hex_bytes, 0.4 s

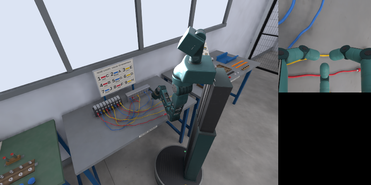R 126 960 1118, 20 81 55, 96 -28 7, 21, tips 0 -19 137, 16 9 137, -17 10 136. Base. Camera 1030, -5 62 79, 100 8 0

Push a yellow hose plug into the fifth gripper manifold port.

6068C473C6406D6ADEDAE800800800800800800800800800800800800
